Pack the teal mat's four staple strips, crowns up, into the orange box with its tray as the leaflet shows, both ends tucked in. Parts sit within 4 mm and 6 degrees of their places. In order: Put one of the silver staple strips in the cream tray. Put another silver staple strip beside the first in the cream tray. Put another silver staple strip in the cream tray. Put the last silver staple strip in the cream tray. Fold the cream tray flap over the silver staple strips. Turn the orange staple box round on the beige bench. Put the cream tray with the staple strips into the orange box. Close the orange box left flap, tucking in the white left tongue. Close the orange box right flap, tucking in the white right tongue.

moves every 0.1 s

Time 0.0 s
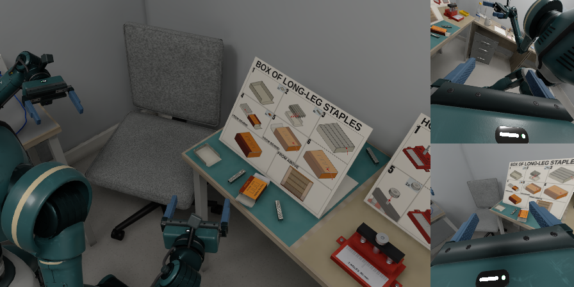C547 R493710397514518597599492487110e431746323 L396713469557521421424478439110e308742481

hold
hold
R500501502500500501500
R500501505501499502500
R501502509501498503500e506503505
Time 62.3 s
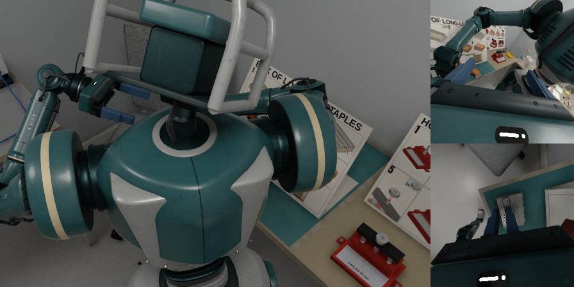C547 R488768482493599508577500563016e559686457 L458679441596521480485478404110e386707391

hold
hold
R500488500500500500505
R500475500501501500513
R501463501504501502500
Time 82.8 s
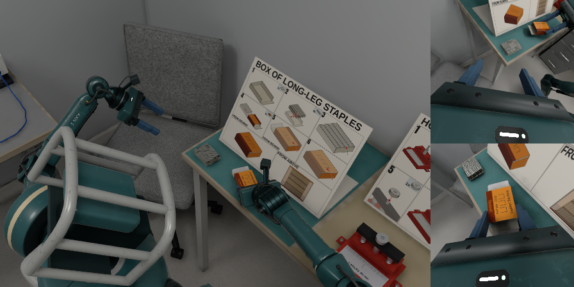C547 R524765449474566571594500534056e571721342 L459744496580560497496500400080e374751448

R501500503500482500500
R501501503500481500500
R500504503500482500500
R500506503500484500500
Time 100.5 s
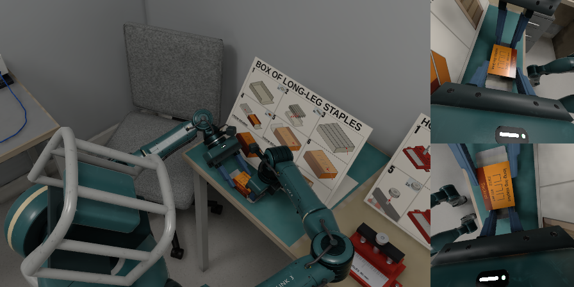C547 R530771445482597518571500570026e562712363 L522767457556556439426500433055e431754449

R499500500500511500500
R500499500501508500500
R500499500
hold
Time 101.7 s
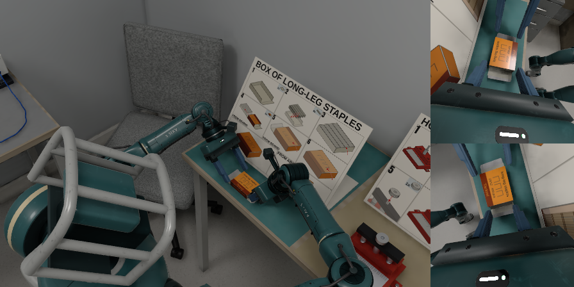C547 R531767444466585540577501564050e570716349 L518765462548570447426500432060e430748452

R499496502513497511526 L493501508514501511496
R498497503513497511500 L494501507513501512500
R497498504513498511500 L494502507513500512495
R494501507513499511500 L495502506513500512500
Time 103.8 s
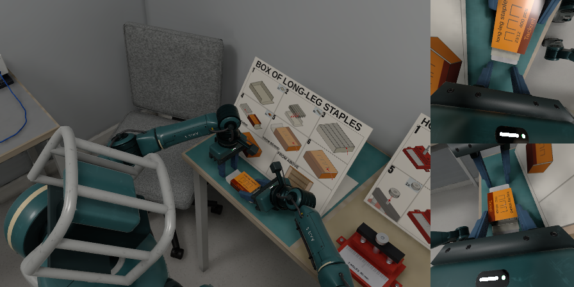C547 R525769451444556561574500567056e569733343 L512770468503600496426500433039e439733455

L501505499
R500500500
L500503500
R500500500500500500493
R500500500500500500504
L500503500499500501500
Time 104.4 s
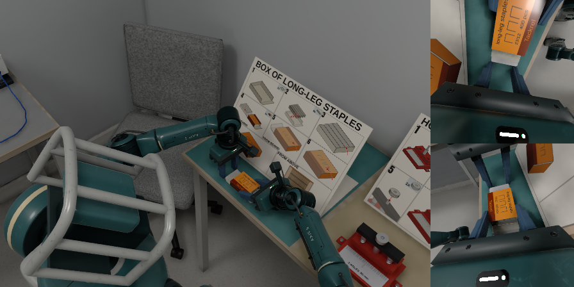C547 R524769451444556561574500567055e569733343 L512770468503600498426501433039e439734455

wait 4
L500501499
L500500499499501500500
L501500498500503500500
L502500497501503499500
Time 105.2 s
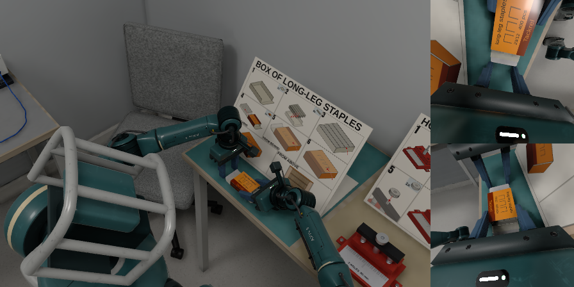C547 R525769451444556561574500568056e569733343 L512770468502600498425500434039e439733454

L503499496502502496500
L502498498504501494500
L502498498506500493500
L502498497506500493500
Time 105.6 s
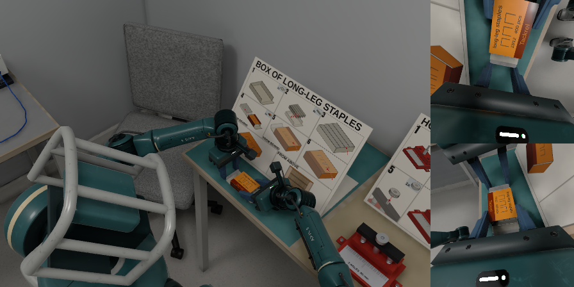C547 R525769451444556561574500567056e569733343 L513769467510599504424510436039e436735456

L502498498505500494500
L502497498505500494500
L501497498505498494500
L501496498505496494500
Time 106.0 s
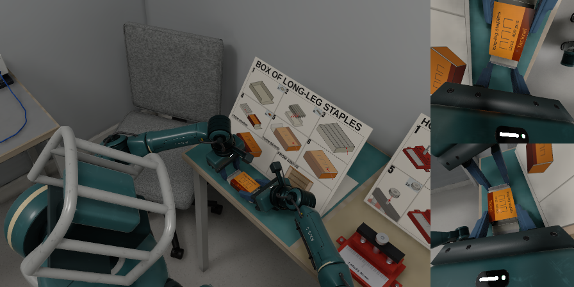C547 R525769451444556561574500568056e569733343 L514768466519597512426522437039e432737457

L501496499506496493500
L501495498506497493500
L501496499506498494500
L502497499505500494500
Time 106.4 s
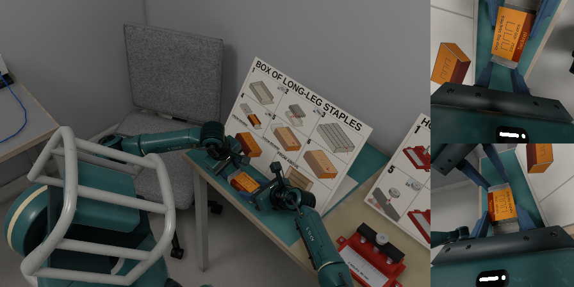C547 R525769451444556561574500568056e569733343 L515766465528594521432535436039e428738458

L503497498504505495500
L504498497503509496500
L504499497502512497500
L503500497500512499500
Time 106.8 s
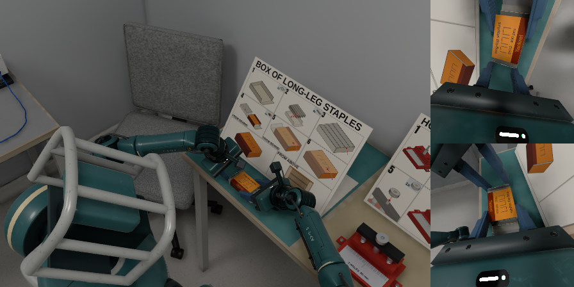C547 R525769451444556561574500567056e569733343 L516765464535591523429542444039e425739458

L502501498498510503500
L502502500496508507500
L502503500496508507500
L501503500497508506500
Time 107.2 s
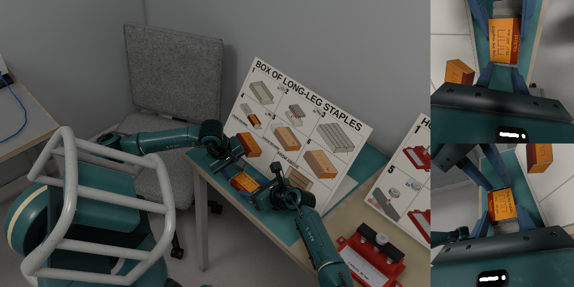C547 R525769451444556561574500567056e569733343 L517766464532594514418535455039e427737458

L499502501498504503500
L498502502500499500500
L497503503500497500500
L498503502499499501500
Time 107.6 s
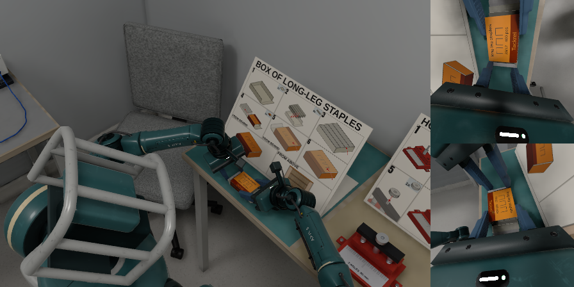C547 R525769451444556561574500567056e569733343 L516767464530595512416532456039e428737458

L499503501498500503500
L500502500499500503500
L500501500499500502500
hold
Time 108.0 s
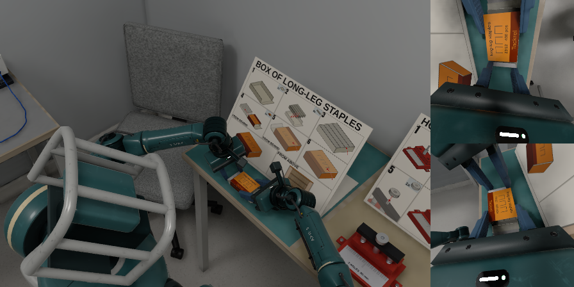C547 R525769451444556561574500568056e569733343 L516768465526596510415528455039e429737458

L500500500500500500500
hold
hold
hold
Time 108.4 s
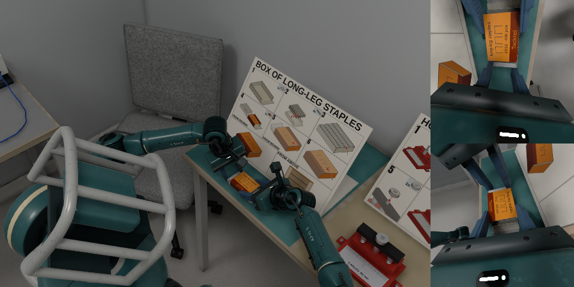C547 R525769451444556561574500568056e569733343 L516768465526596510415528455039e429737458

hold
L501500500499499503500
L501499499499497507500
L501497498499495508500
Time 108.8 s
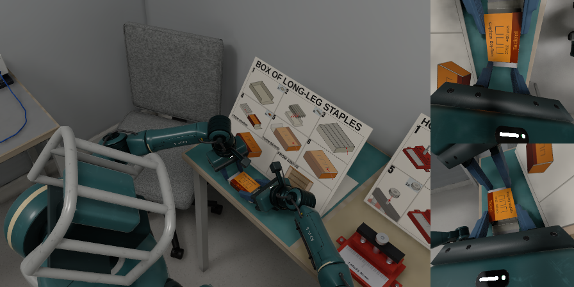C547 R525769451444556561574500568056e569733343 L516768464520598509415522452039e432735457

L501497498498493507500
L500499498498491506500
L500499498498490504500
L501499498500492498500
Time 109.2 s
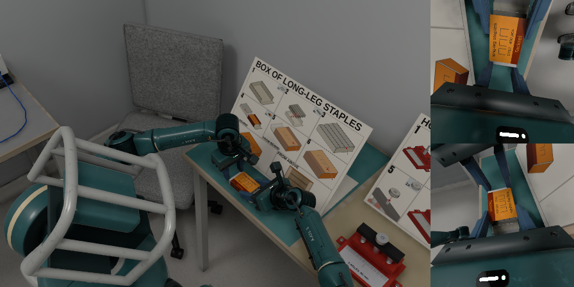C547 R525769451444556561574500568056e569733343 L516767463512599509420515441039e437733456

L501499498501496492500
L501498499501498489500e485513503
L502497499500500490500
L502499498499501493500
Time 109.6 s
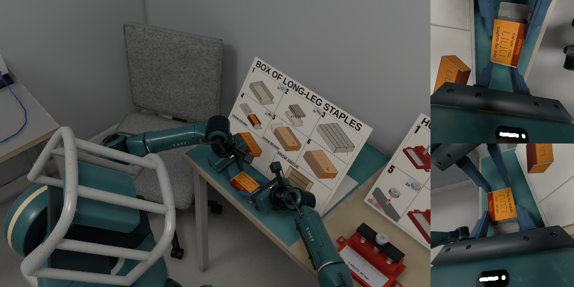C547 R525769451444556561574500568056e569733343 L517766463526596510425527440039e432737457

hold
L501500499499500499500
L502499499
L502500498
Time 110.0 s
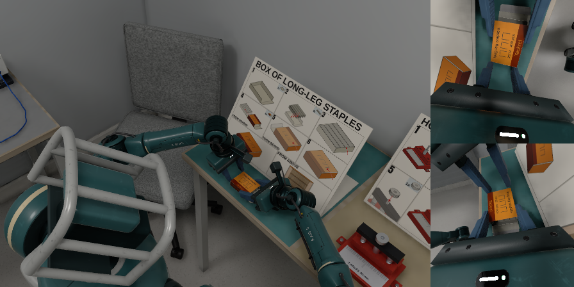C547 R525769451444556561574500568056e569733343 L517766463528596509425527440039e431738457

hold
L501500498
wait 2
R500500501500501500510 L499498501496501498505
R500499500499501500513 L497497503491501497512
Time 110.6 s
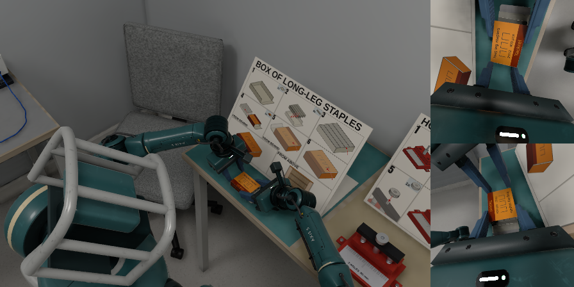C547 R525769451444556562574500567056e569733343 L517765462529596507425527440039e430738457

R504496496497500497500 L496497504487500496500
R509493490493500494500 L497498502484500495509
R510494489490500492496 L499499501483501495500
R508497490488500490492 L500499500483501494507
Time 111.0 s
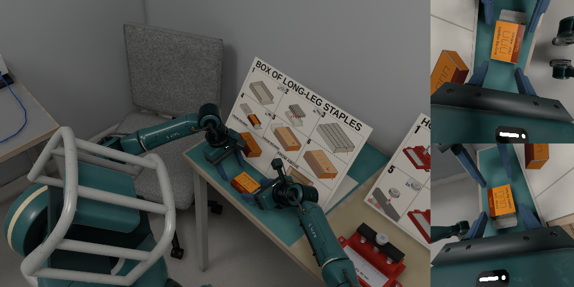C547 R527767448448563558574500567068e571727343 L516764463534593489426519436057e428740457

R506500492487500489500 L500499500483500494500
R506501493487500488495 L500499500483500494506
R506502494487500488500 L500498499483501494500
R505502494487500489496 L501499498483501494504
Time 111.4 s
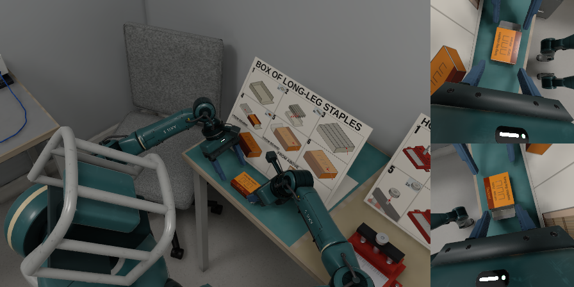C547 R531767444462582542574500567056e570719348 L516764463543582463426508433071e426743456

R505501494487500489500 L502499498483501493500
R505502494486500488495e491480520 L503499497483500492500
R505502494486500488500e490481520 L505502493485500491500
R505501495487500489496e489485520 L508505490487500491500
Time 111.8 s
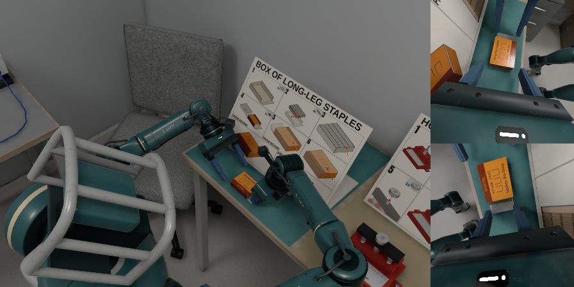C547 R533768442478594525574500567046e566711356 L518764462551565444426500433075e427747454

R505501495488500489500e488486520 L511508488491500493500
R504500495488500489500e488489518 L511508489495500495500
R503501496490500491500e489491515 L506506493
R503501497493500494500e492494511 L502503497
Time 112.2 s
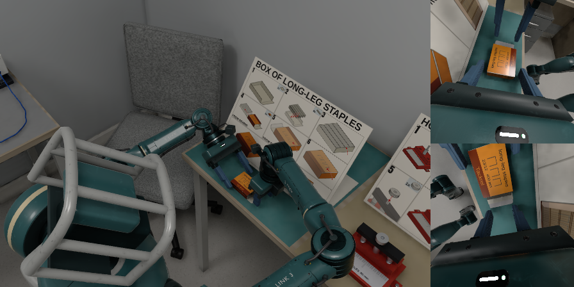C547 R535768440492599510574500567042e561706363 L521766458556556438426500433075e428751451

hold
R500500499499500499497
hold
hold
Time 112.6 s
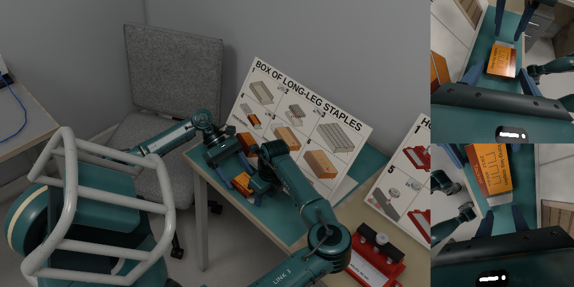C547 R535768439496600505574500567039e560705365 L522767457556556438426500433075e428751451

hold
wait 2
R500504500 L501501500500500500489
R500508500499500499500 L502503499500500500474
R501511500498499499500
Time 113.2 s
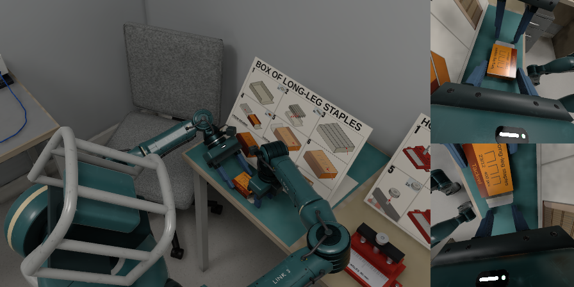C547 R535771439496600504574500567039e560706365 L522767457556556438426500433058e429751451

R500509500498499499500
R500505500
hold
L500500500500500500493
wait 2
R500501500
R499500501500499500500
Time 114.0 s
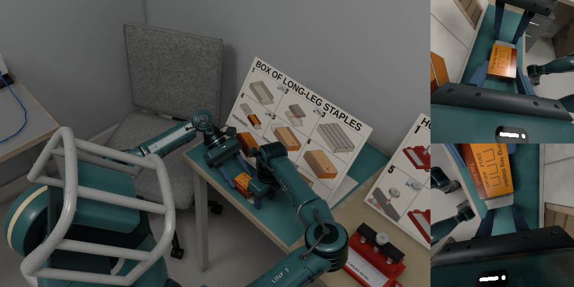C547 R535772439497600503573500568039e559707366 L522768457556556438426500433056e429752451

R498500502500497499500
R497499504501497499500
R497499504503498497500
R498498503506499495500
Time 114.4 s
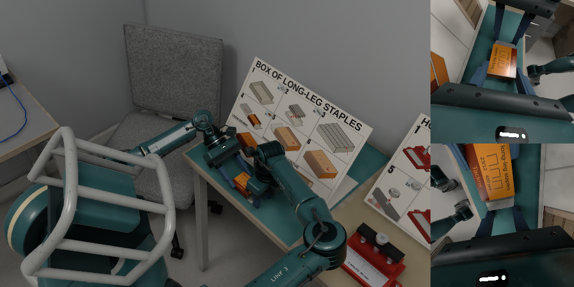C547 R534772440499600504571498570039e559706367 L522768457556556438426500433056e429752451

R498497502507500493500
R498497503506500493500
R498498502505500494500
R498497502505501495500
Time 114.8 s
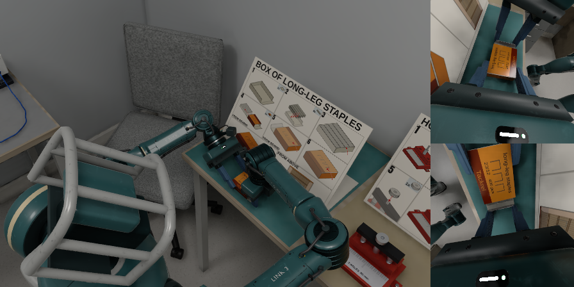C547 R534771442508599513570485570039e559704366 L522768457556556438426500433056e429752451

R499496502506503495500
R499496502506504494500
R499496501506504493500
R498495501506503493500
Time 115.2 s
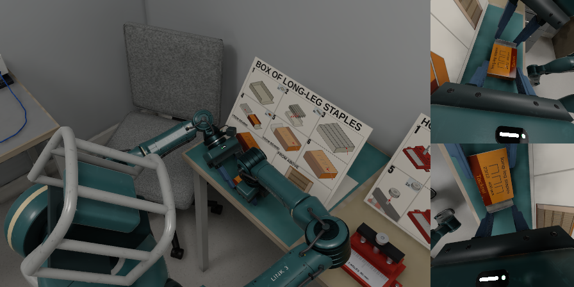C547 R533769442517596521571473565039e559701366 L522768457556556438426500433056e429752451

R498495501506502493500
R498496502505500494500
R498497503504495495500
R498498504504491496500
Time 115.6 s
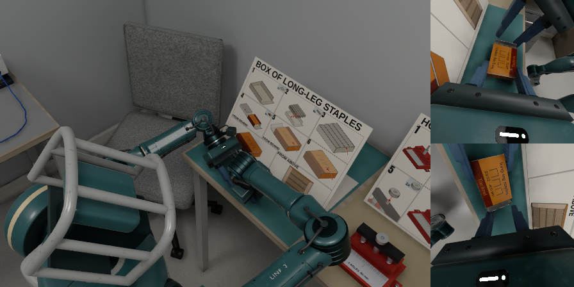C547 R532767443527592529567460563039e559699366 L522768457556556438426500433056e429752451

R498499504503488497500
R498500504500488500500
R499501503497490503500
R500502502494492505500
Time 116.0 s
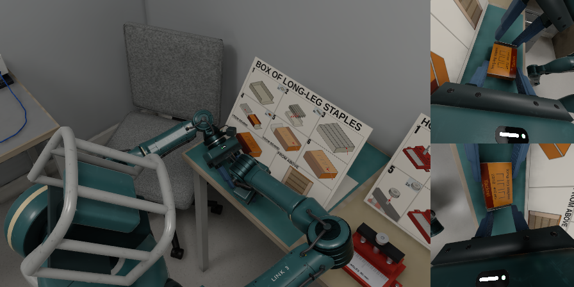C547 R531767445522591534556460572039e560700364 L522768457556556438426500433056e429752451

R499503501493492505500
R500503501495492504500
R501503499498496502500
R502503497500501500500
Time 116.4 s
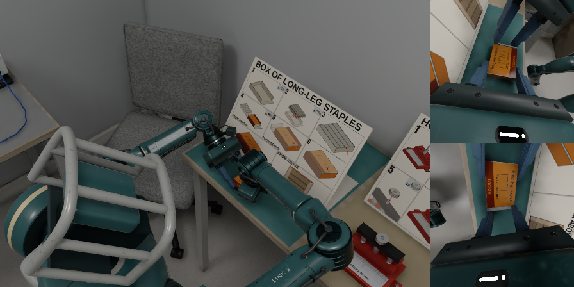C547 R531768445514595529550468580039e560702364 L522768457556556438426500433056e429752451

R502503497500502500500
R502503498498501501500
R501502499497500502500
R500501500497500502500
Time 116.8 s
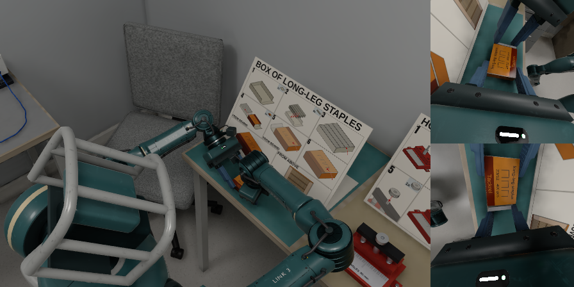C547 R532770444513596527552471580039e560702364 L522768457556556438426500433056e429752451

R500501500
hold
hold
hold
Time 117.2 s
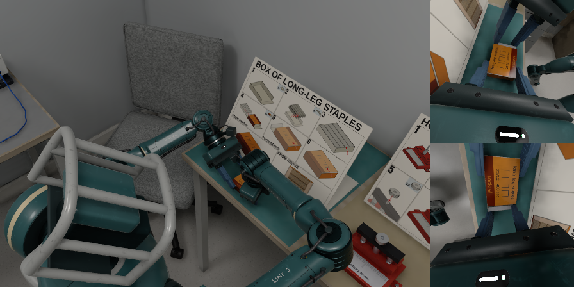C547 R532770444512596525553472580039e560702364 L522768457556556438426500433056e429752451

hold
hold
hold
R500499500497501501500
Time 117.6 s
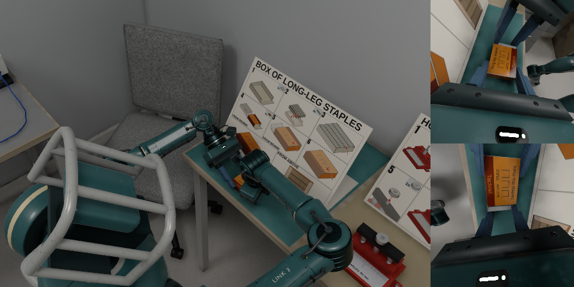C547 R532770444512596525553472580039e560702364 L522768457556556438426500433056e429752451

R500498500494503502500
R499498501492505503500
R498499501492507503500
R498499501494509502500
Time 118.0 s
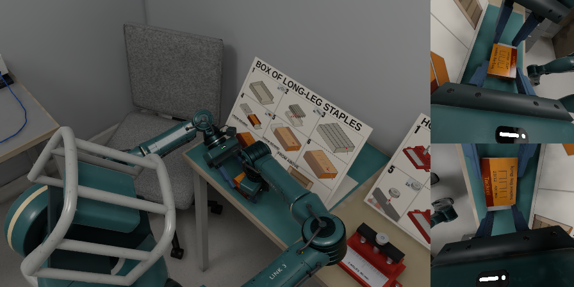C547 R532769444510598514559483579039e557703368 L522768457556556438426500433056e429752451

R498498500497510502500
R498498501503507500500
R499498501508504498500
R499498501510502498500e507493489
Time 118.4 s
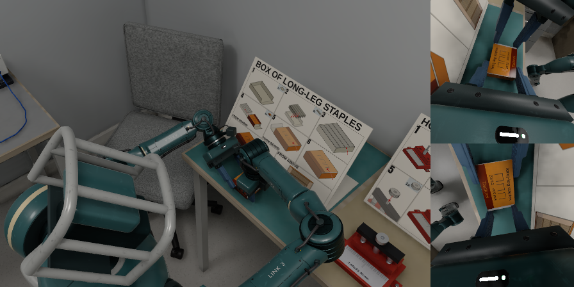C547 R531768444511598516567480572039e557702368 L522768457556556438426500433056e429752451

R498497502510500499500
R499498502507499500500
R499499502504499501500
hold
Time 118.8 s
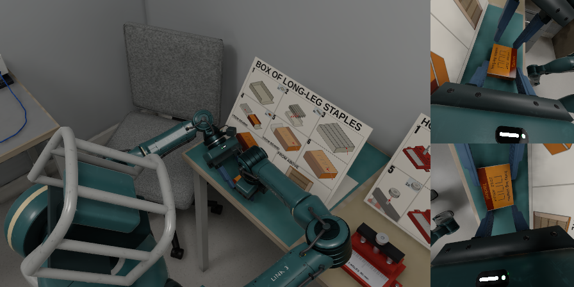C547 R530767445511596527567473569039e559700365 L522768457556556438426500433056e429752451

R499500501
R498500502
hold
hold
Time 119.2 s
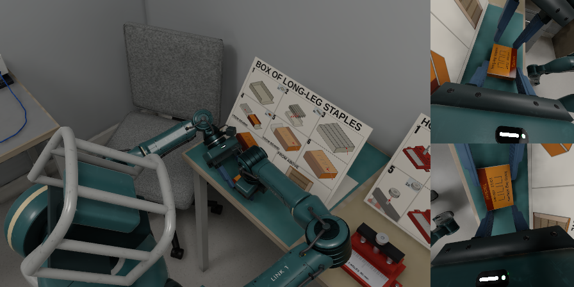C547 R530767445511596527566473570039e559701365 L522768457555556438426500433056e429751451

R499500501
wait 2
R503495495502501502503 L501500499500500500510
R506489489504501505508 L500498500500500500516
R507487486506502509500 L495491505
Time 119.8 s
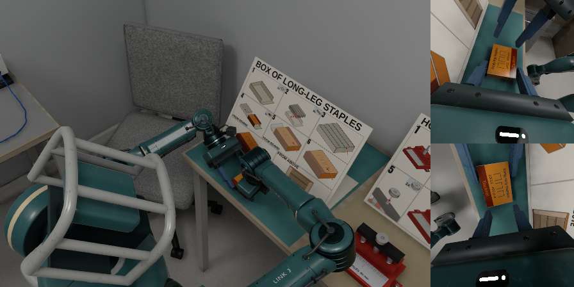C547 R531765443508595529568473568048e562700361 L522767457555556438426500433066e429751451

R504488487508503513505 L488482512501499501500
R502489488509503515500 L478474517501496501500
R502489488510503515505 L470470518501492501500
R501488488510503515500 L465470517501489501500
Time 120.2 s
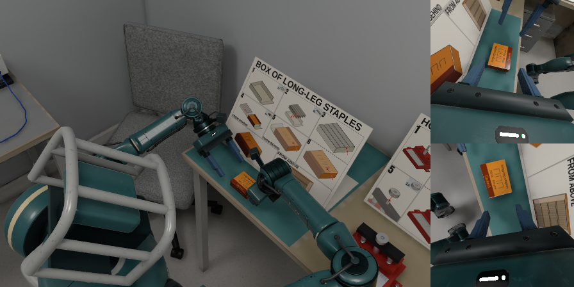C547 R533760438491591541576480562058e570703347 L513757463559558443430500428072e421749455

R502488488509503514505 L465473515501489501500
R502488488509503515500 L472479511500491501500e473500503
R502488488510504515505 L482485507500494501500
R503488488510504514500 L492494503500497500500
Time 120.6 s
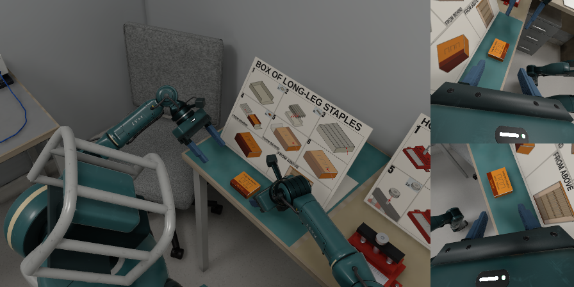C547 R533755433474580555582489555068e574708332 L501748468565559452441500419072e408748457

R503488489509503514503 L497498501
R502490491507502512500
R502492492506502509500
R501494495504501506500
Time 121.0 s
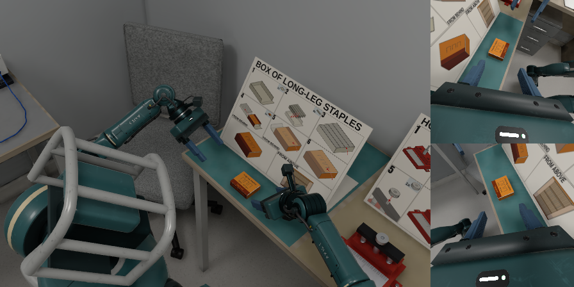C547 R534750429463567564586498551071e575713320 L500747469566559453441500419072e407748457

R501497497503500504500
hold
R500500499500500501500
hold
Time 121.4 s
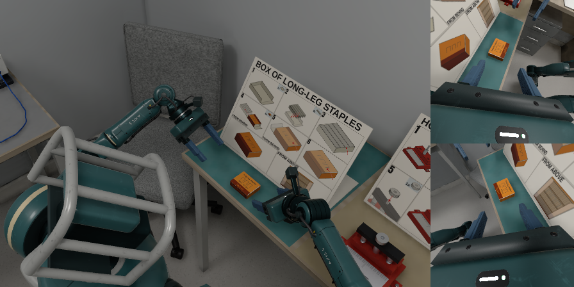C547 R535749428461564566586500551071e575714318 L500747468566559453441500419072e407748457

hold
hold
hold
hold
